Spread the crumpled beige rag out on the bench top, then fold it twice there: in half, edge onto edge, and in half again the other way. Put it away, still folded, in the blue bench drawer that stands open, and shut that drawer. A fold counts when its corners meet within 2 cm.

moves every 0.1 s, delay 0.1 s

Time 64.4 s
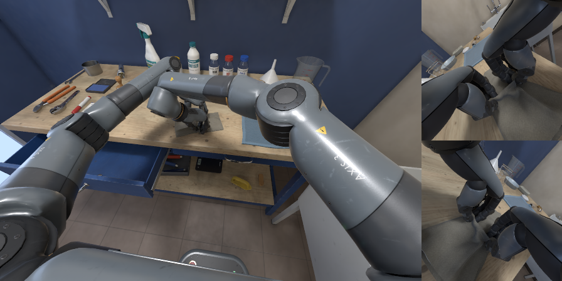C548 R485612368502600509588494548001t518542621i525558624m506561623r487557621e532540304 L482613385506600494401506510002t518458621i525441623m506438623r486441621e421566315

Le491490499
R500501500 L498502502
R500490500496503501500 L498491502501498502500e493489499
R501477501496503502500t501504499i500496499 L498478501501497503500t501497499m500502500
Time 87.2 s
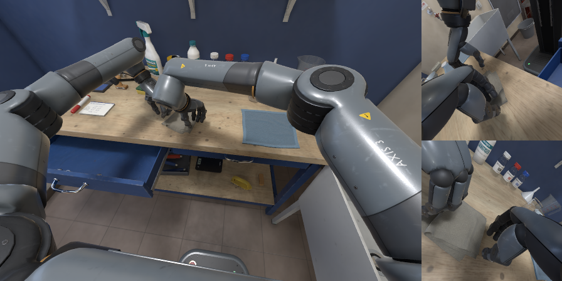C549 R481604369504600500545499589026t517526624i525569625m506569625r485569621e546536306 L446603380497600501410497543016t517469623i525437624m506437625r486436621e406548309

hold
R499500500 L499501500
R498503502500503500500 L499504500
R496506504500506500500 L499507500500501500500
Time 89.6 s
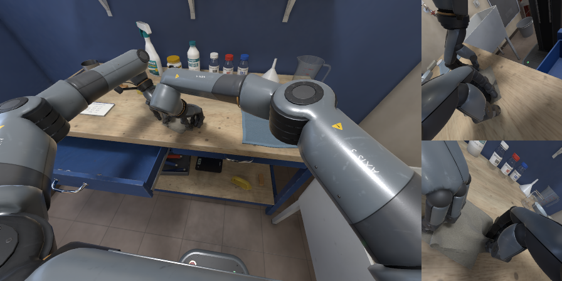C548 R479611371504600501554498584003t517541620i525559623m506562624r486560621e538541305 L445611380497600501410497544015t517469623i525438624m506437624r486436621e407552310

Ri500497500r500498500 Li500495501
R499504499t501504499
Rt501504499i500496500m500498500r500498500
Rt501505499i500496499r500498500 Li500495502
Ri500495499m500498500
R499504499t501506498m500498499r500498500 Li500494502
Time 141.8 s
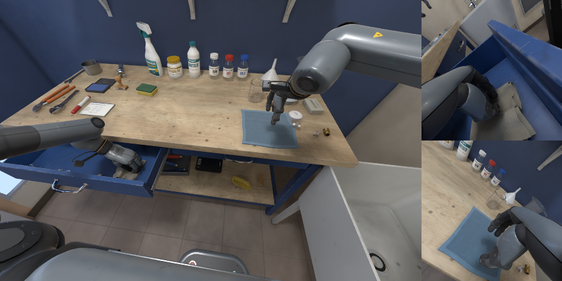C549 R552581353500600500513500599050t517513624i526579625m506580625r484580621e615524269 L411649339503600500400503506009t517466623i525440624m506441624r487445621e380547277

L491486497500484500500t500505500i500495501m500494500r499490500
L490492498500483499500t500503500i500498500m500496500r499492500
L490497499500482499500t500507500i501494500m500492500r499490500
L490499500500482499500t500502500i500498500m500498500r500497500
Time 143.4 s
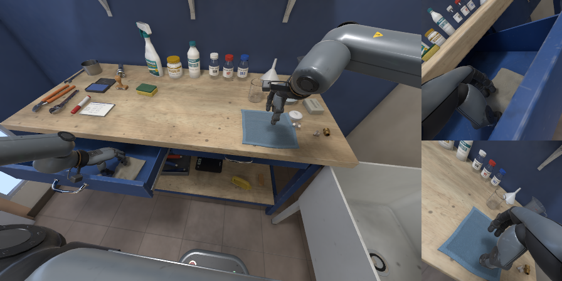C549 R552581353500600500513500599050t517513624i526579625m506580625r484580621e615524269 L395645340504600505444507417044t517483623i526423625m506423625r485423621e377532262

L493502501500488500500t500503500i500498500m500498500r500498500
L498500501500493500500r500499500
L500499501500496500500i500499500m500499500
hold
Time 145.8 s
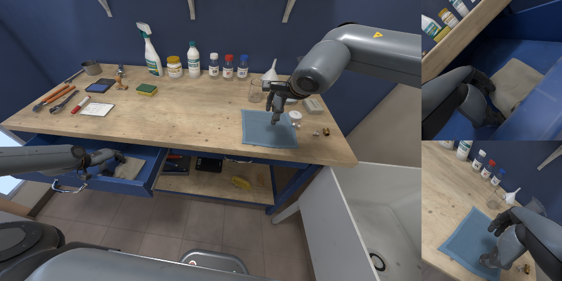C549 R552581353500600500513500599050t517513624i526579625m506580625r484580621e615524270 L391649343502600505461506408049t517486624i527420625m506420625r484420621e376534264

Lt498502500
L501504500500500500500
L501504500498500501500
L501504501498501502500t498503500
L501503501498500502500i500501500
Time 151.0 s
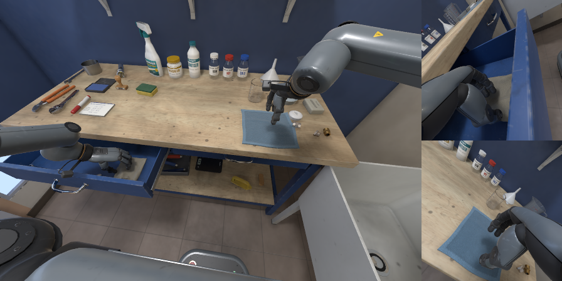C549 R552580353500600500513500599050t517513624i526579625m506580625r484580621e615524269 L401645337503600500410503457036t517477623i526427625m506424624r485425621e378535268

L509501501500519500500t500502500i500499500m500502500r500501500
L509501501500518500500i500499500m500502500
L508501501500518500500r500501500
L508501501500518500500i500501500
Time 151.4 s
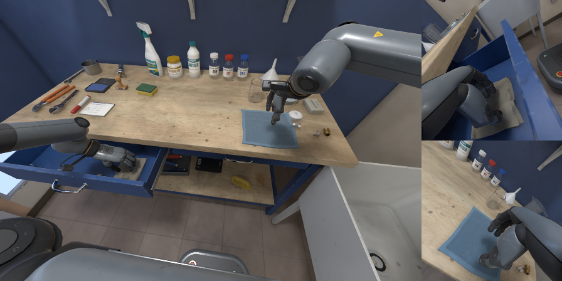C549 R552580353500600500513500599050t517513624i526579625m506580625r484580621e615524269 L405645337503600500401503484037t517479623i526426625m506426624r485426621e379539273

L506500501500514500500
L505500500500510500500
L503500500500506500500
hold
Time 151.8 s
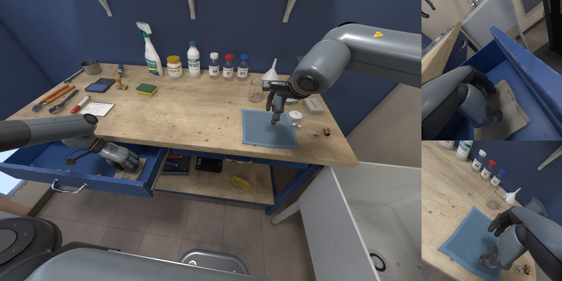C549 R552580353500600500513500599050t517513624i526579625m506580625r484580621e615524269 L408645338503600499400503506037t517480623i526427625m506427624r485426621e380542277

hold
hold
L501502500
L503504500
L505506500
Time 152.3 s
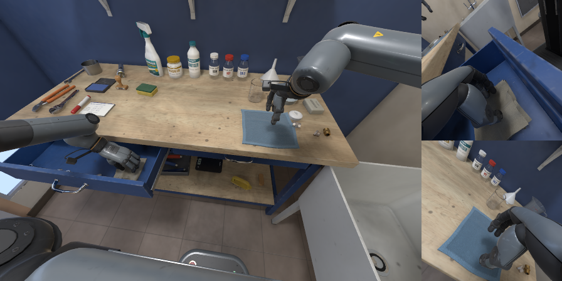C549 R552580353500600500513500599050t517513624i526579625m506580625r484580621e615524269 L408646338503600499400503508037t517480623i526427625m506427624r485426621e380542278

L505506500
L504507500
L502507500
L501506500
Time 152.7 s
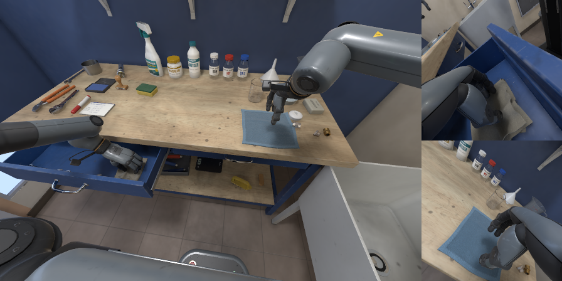C549 R552580353500600500513500599050t517513624i526579625m506580625r484580621e615524269 L410648338503600499400503508037t517480623i526427625m506427624r485426621e380544279

L500505500
hold
Lt500499500
L499504500r500504500
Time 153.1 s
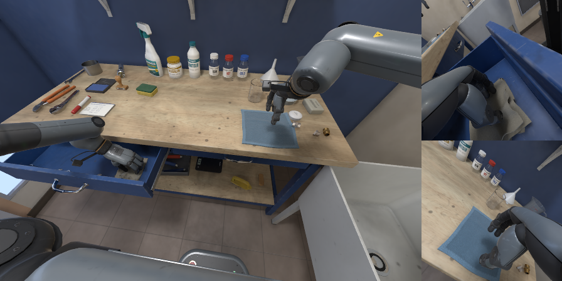C548 R552580353500600500513500599050t517513624i526579625m506580625r484580621e615524270 L410649338502600499400502508037t517480623i526427625m506427624r485426621e380544280

Lt500495500i500502500m500501500r501506500
L498504499t500491499i500505500m500503500
Lt501487498i499507499m500504499
L498504500t501488498i499507499m500504499r500502500
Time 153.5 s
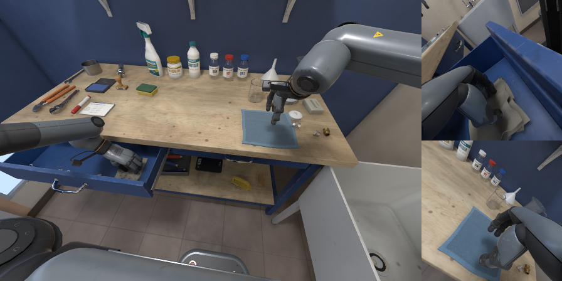C549 R552580353500600500513500599050t517513624i526579625m506580625r484580621e615524269 L409649338502600499400502508031t517476623i526430625m506428624r486432621e380544279

L498503500t501490498i500506498m500504499r500503500
L498503500i500505499m500504500r500503500
Lt500495499r500503500
L499503499i500503500m500503500r500503500
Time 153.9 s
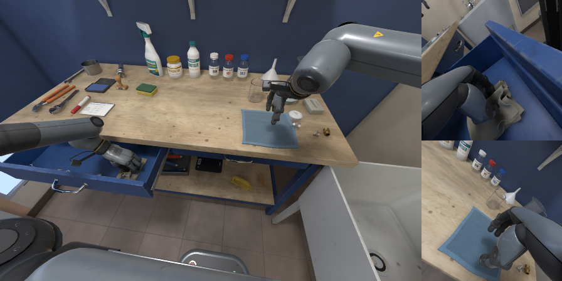C549 R552580353500600500513500599050t517513624i526579625m506580625r484580621e615524269 L409649338503600499400503508014t518465621i525436623m506433623r486435621e381544279

L499504499t500497500i500503500m500503500r500503500
Lt500497500i500503500
L499504499i500503500m500502500r500502500
Lt500496499i500504499m500503500r500503500
hold
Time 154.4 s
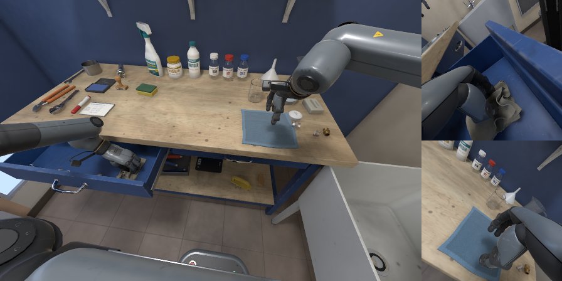C549 R552580353500600500513500599050t517513624i526579625m506580625r484580621e615524270 L408650339503600499400503508009t518463621i525438623m506436623r486438621e380545280

Li500504499
Lm500502500r500501500
Lt501497500r500501500
Li500503500
Lt501496500r500501500
Lt500496499i500504500m500502500r500501500
Lt500495499i500504499m500503500r500502500
L499503499r500502500
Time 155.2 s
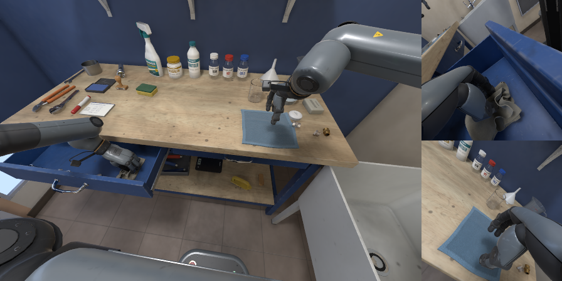C549 R552580353500600500513500599050t517513624i526579625m506580625r484580621e615524270 L408649339503600499400503508004t517461621i525441623m506439623r486442621e380545280

L498495499i500504499r500502500
L496485498t501494498m500502499r500502500
L495476498i500504499m500502499
L495472498i500504499m500503500
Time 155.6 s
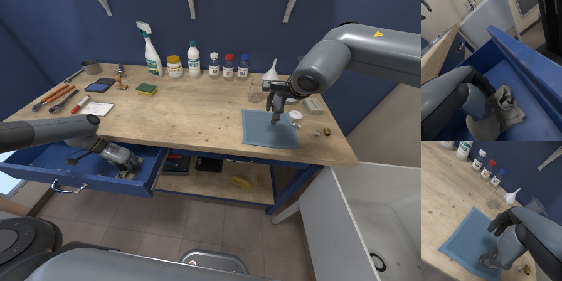C549 R552580353500600500513500599050t517513624i526579625m506580625r484580621e615524269 L408645337503600499400503508002t517460621i524442623m506441623r487444621e380543277

L493469498500500499500m500502500r500501500
L490468499499500498500
L486467500499500498500i500505499m500502499r500501500
L484468501500500498500t501494499
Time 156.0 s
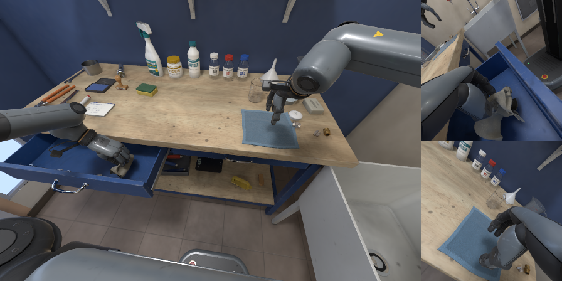C549 R552580353500600500513500599050t517513624i526579625m506580625r484580621e615524269 L404632337504600499400504508001t517459621i524443624m506441624r487445621e379536272

L487474501500500498500
L491481500i500505498m500503499r500501500
L495490500t501493498i500506498r500502500
Lm500504499
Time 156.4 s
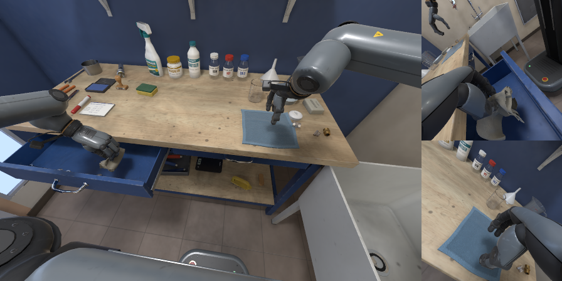C549 R552580353500600500513500599050t517513624i526579625m506580625r484580621e615524269 L399621337506600499401507508000t517459622i524443624m506442624r487446621e378532269

hold
hold
Lt501492497i499507498
hold
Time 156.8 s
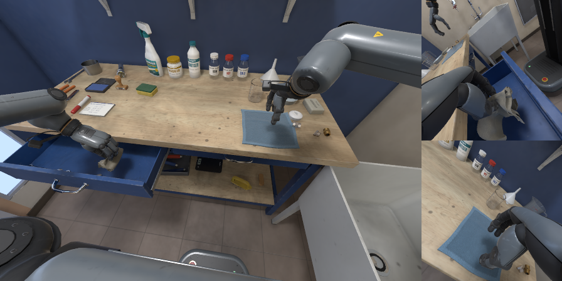C549 R552580353500600500513500599050t517513624i526579625m506580625r484580621e615524269 L399621337506600499401507508000t517460622i524443624m506443624r487447621e378532269

Lr500501500
hold
L500502500
L497511499500500505500
L496521499501500509500
L499527497501500509500
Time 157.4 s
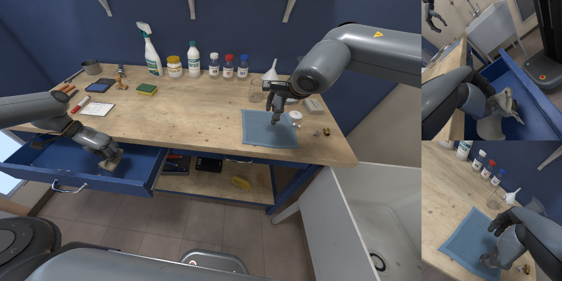C549 R552580353500600500513500599050t517513624i526579625m506580625r484580621e615524269 L398625337502600499400502508000t517460622i524444624m506443624r487448621e378533269

L504529496501500507500
L509527495
L513524494500500500500
L515521493500500498500e501506507
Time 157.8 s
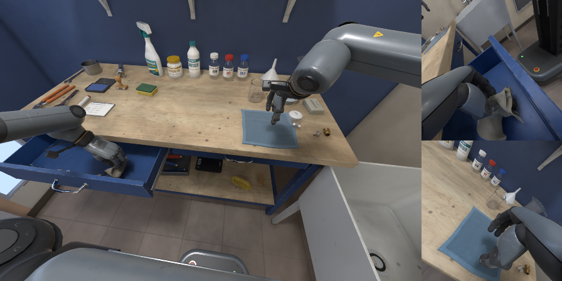C549 R552580353500600500513500599050t517513624i526579625m506580625r484580621e615524269 L400637336494600500401494508000t517460622i524444624m506443624r487448621e378536271

L517519493500500497500e502504508
L517516494500500496500e502505508
L516514495500500495500e501508506
L514512496500500495500e500510504
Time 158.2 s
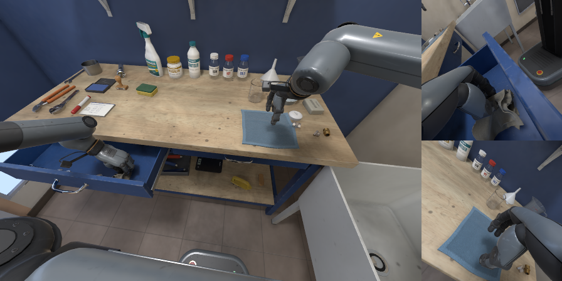C549 R552581353500600500513500599050t517513624i526579625m506580625r484580621e615524269 L407645333499600499400499508000t517460622i524444624m506443624r487448621e379538274

L511510497499500496500e501508505
L506505499e501504503
L502501500500500499500
hold
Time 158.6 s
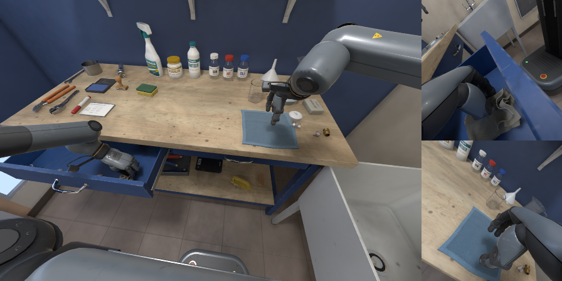C549 R552581353500600500513500599050t517513624i526579625m506580625r484580621e615524269 L411648332504600498400504508000t517460622i524444624m506443624r487448621e379541276

hold
L500501499
L500503499
L500503500
L500502500
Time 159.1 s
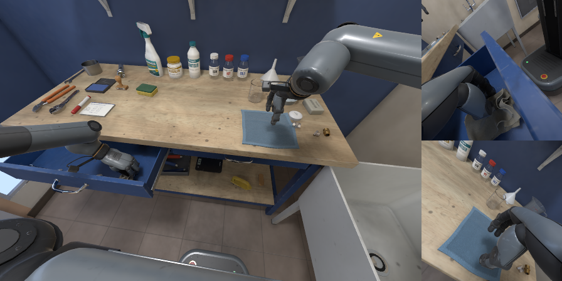C549 R552581353500600500513500599050t517513624i526579625m506580625r484580621e615524269 L411649332504600499400504508000t517460622i524443624m506443624r487448621e379542275

hold
Lt501496499i500503499m500501500r500497500
Lt500503501i500499500m500498500r499493500
Lt500508501i500496500m500496500r499491500
Lt500508501i500495500m500496500
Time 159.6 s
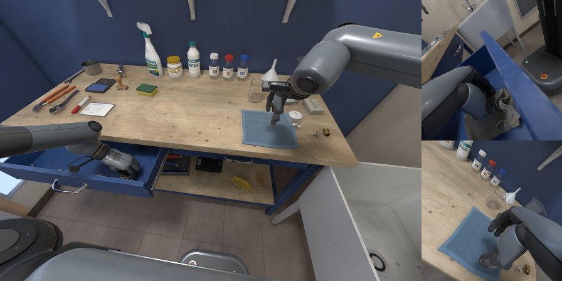C549 R552581353500600500513500599050t517513624i526579625m506580625r484580621e615524269 L411649332504600499400504508002t517460622i524443625m506442624r487444621e379542276

Lt500509501
Lt500509501i500496500m500497500r500497500
Lt500510501i500497500m500497500r500497500
L500502500r500497500
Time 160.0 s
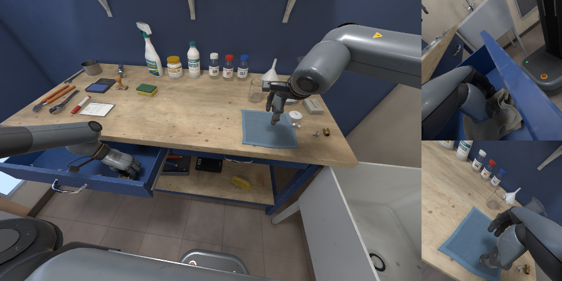C549 R552581353500600500513500599050t517513624i526579625m506580625r484580621e615524269 L411649332504600499400504508014t517468623i525438624m506438624r486438621e379542276

Lt500507501
Lt500509501i500497500m500497500r500496500
hold
Lt499510501i500495500m500495500r500495500
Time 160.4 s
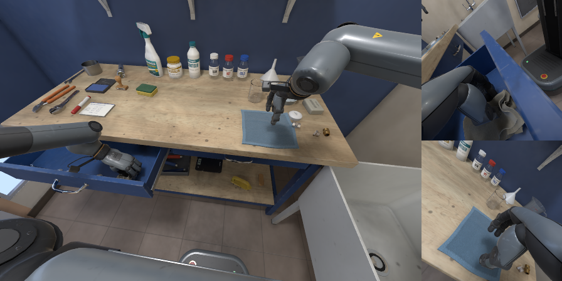C549 R552581353500600500513500599050t517513624i526579625m506580625r484580621e615524269 L411649332504600499400504508024t517475623i525434624m506434624r486434621e379542276

Lt499510501i500496500r500496500
L499502500
hold
L499502500t500506500i500497500m500497500r500498500
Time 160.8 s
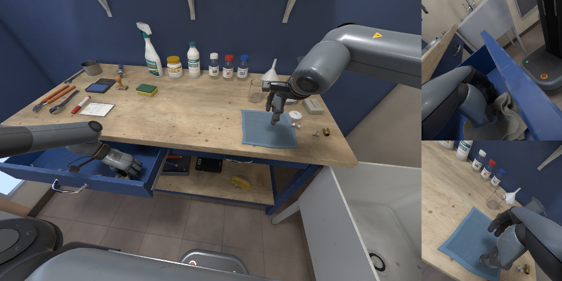C549 R552581353500600500513500599050t517513624i526579625m506580625r484580621e615524269 L411649332504600499400504508033t516480624i526431624m506431624r485430621e379542276

Lr500498500
hold
Lt501502500
hold
Lt501500501
Lt501500501
Lt501499501
Lt501499500
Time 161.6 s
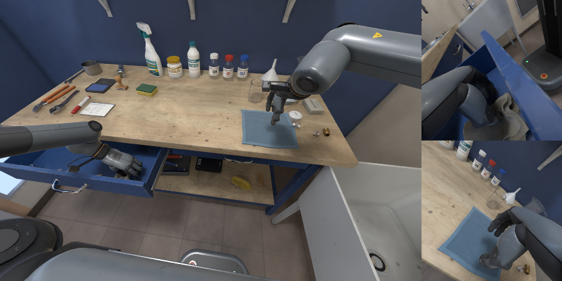C549 R552581353500600500513500599050t517513624i526579625m506580625r484580621e615524269 L411649332503600499400503508037t517481624i526428624m506428624r485428621e379542276

Lt501498500
L500502499
L500499499t501498500
L500492500t501498500
L501484503t500498500
L501479507
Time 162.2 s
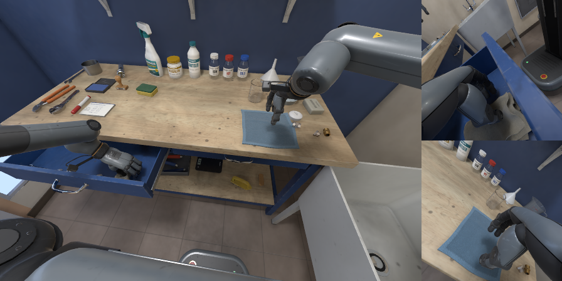C549 R552581353500600500513500599050t517513624i526579625m506580625r484580621e615524269 L411646332504600499400504508035t517480624i526428624m506428624r485428621e379541275

L501479510
L501483512
L501489511
L501495507
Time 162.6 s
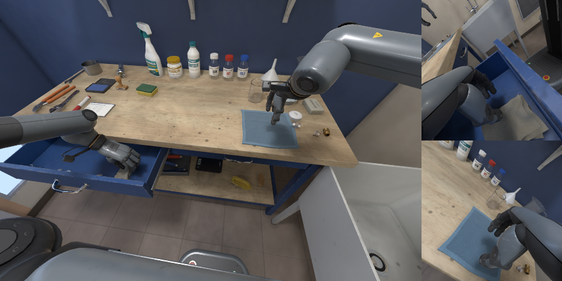C549 R552581353500600500513500599050t517513624i526579625m506580625r484580621e615524269 L412638336504600499400504508034t517479624i526428624m506428624r485428621e379538274

hold
hold
L491502498t500498499i500501500m500501500r500502500
L483505497t500494499i500504500m500504500r500505500
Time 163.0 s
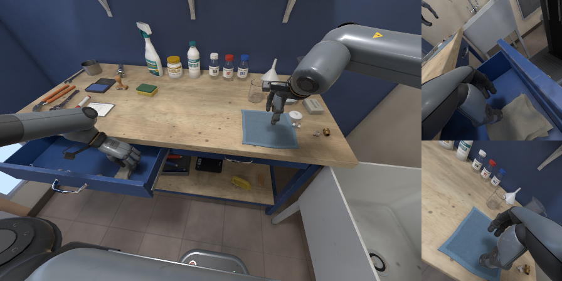C549 R552581353500600500513500599050t517513624i526579625m506580625r484580621e615524269 L412638338504600499400504508034t517479624i526428624m506428624r485428621e379539275

L478510497500500501500t500495500
L479514497501501501500i500504500m500504500r500505500
L486515497501502501500t500497500i500504500m500504500
L494513499501502502500i500502500m500501500r500504500
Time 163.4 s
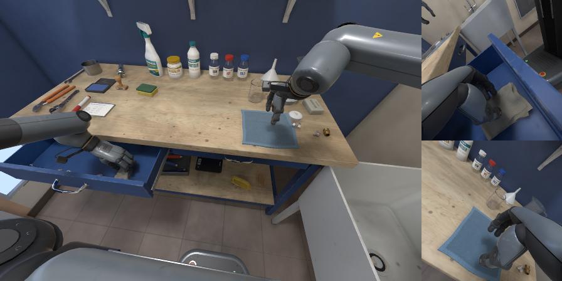C549 R552581353500600500513500599050t517513624i526579625m506580625r484580621e615524269 L403642336503600499400503509025t517474624i525432624m506432624r486433621e379540275

L498508499t500499500m500501500r500501500
Lt500498500i500501500r500504500
Lt500493498i500504499m500502499
Lt500499500i500501500m500501500r500501500
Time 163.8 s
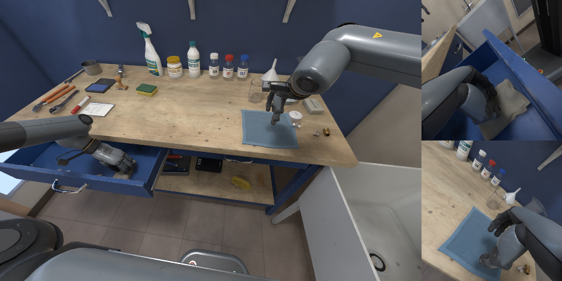C549 R552581353500600500513500599050t517513624i526579625m506580625r484580621e615524269 L402645336501600500401501511021t517471623i525434624m506434624r486437621e379542275

Lt500495499i500503500m500502500r500502500
L500500501t500502501i500499501m500499501r500499500
L500502501t500503501m500500501r500497500
L501504500
L501505499i500499500
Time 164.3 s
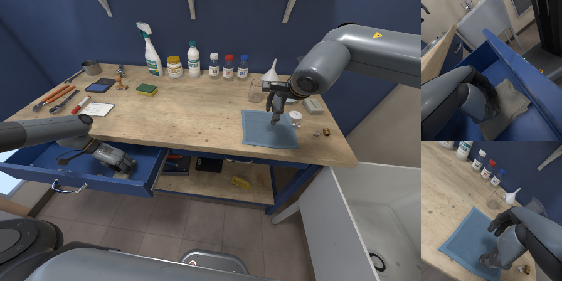C549 R552581353500600500513500599050t517513624i526579625m506580625r484580621e615524269 L402646336501600500401501510018t517469623i525436625m506434625r486437621e379542276

L500505500
L500505500
L500504500
L500503500
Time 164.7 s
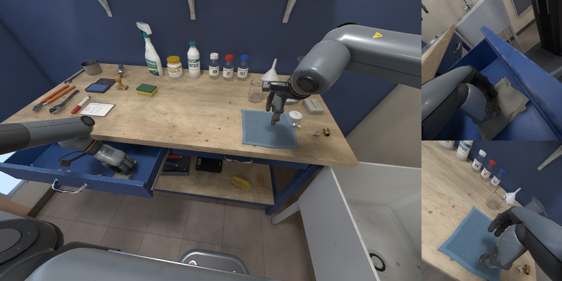C549 R552581353500600500513500599050t517513624i526579625m506580625r484580621e615524269 L402648336502600500401502511020t517471624i525435625m506434625r486435621e379543276

L500503500m500501499
hold
L499502500
hold
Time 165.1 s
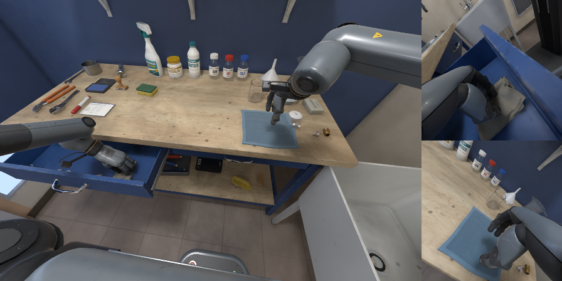C549 R552581353500600500513500599050t517513624i526579625m506580625r484580621e615524269 L402649336502600500401502510020t517471624i525435625m506435624r486435621e379544277

hold
hold
L500502500500498500500
L501502501500495500500
L501502502500491500500
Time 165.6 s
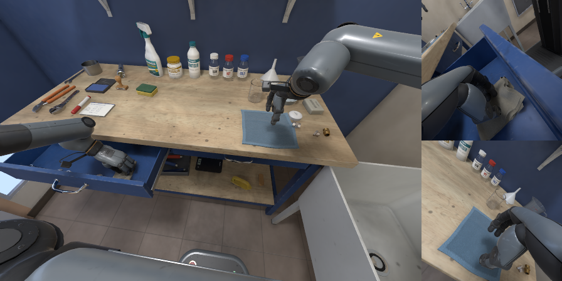C549 R552581353500600500513500599050t517513624i526579625m506580625r484580621e615524269 L402649336502600500400502509020t517471624i525435625m506435624r486435621e379544277

L501502503500487500500m500500501
L501501504500484500500i500499500
L502502505500482500500
L502502504500481500500
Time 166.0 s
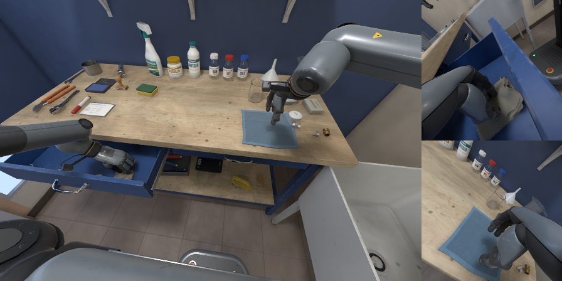C549 R552581353500600500513500599050t517513624i526579625m506580625r484580621e615524269 L402649338502600500400502492020t517472624i525436625m506435624r486435621e379543275

L502502503500481500500i500498500
L501502502500482500500m500499501
L501502500500482500500m500498501
L501502499500481500500
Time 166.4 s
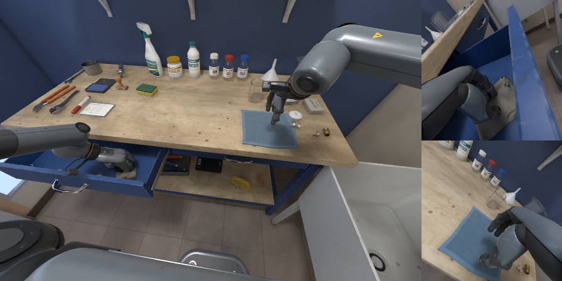C549 R552581353500600500513500599050t517513624i526579625m506580625r484580621e615524269 L403649339502600501406502465020t517472624i525435624m506436624r486435621e378540271

L501502499500481500500i500499501
L501502499500481500500t500500499
L501502499500481500500
L501503500499481500500
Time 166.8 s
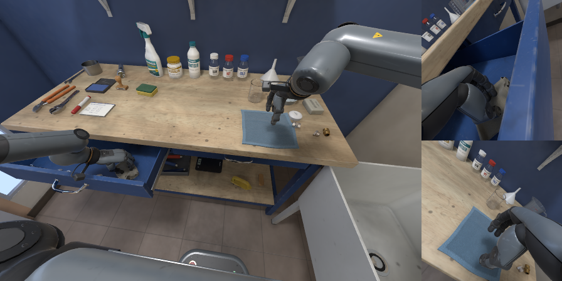C549 R552581353500600500513500599050t517513624i526579625m506580625r484580621e615524269 L404649339501600502420502440020t517472624i525435625m506435625r486435621e377536268

L501503500499482500500
L500502499500483501500
L500502499500486500500
L502502499500492499500t500500501m500498501
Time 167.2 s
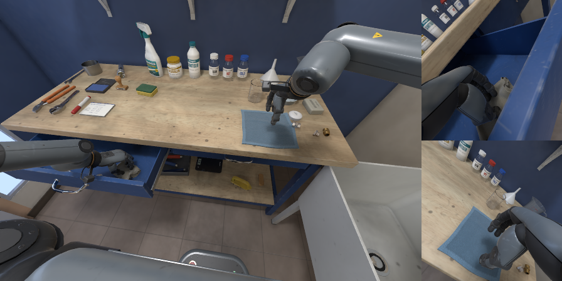C549 R552581353500600500513500599050t517513624i526579625m506580625r484580621e615524269 L404649339500600501438501421020t517472623i525435625m506435625r486435621e377533265

L501502500
hold
hold
L499501499500501501500
